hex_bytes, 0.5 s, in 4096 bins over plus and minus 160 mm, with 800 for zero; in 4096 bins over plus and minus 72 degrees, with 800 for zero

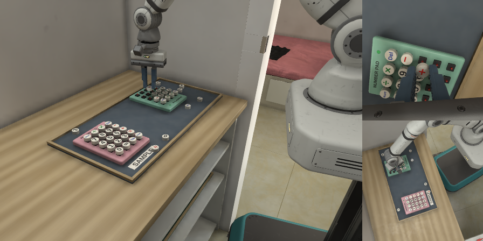R -94 397 908, 1 100 -1, -98 1 17, 19. Base. Camera 482, 2 51 86, 100 -4 0

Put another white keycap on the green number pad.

7F07F484A7FF80280BFFF800800800
